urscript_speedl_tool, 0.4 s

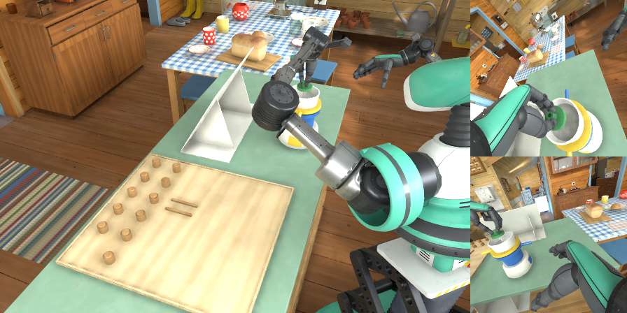R 506 656 1274, -57 65 -50, -68 -4 73, 96, tips 15 -12 123, 21 106 124, 4 106 125, -13 107 122, -28 104 102. L 244 608 1173, 2 100 3, 11 2 -99, 8, tips 15 -32 124, 25 -54 125, 6 -56 125, -10 -43 56, -22 -42 51. Base. Camera 858, 0 63 78, 100 0 0

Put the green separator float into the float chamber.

speedl(in_tool([0.000, 0.000, 0.000, 0.00, 0.00, 0.00]), a=5) # right
rq_move(0) # right
set_thumb([0.000, 0.000, 0.000]) # right
set_index([0.000, 0.000, 0.000]) # right
set_middle([0.000, 0.000, 0.000]) # right
set_ring([0.000, 0.000, 0.000]) # right
set_little([0.000, 0.000, 0.000]) # right
speedl(in_tool([0.004, -0.002, 0.019, 0.00, 0.00, 0.01]), a=5) # left
rq_move(255) # left
set_thumb([0.000, 0.000, 0.000]) # left
set_index([0.000, 0.000, 0.000]) # left
set_middle([0.000, 0.000, 0.000]) # left
set_ring([0.000, 0.000, 0.000]) # left
set_little([0.000, 0.000, 0.000]) # left
set_base([0.000, 0.000, 0.000])
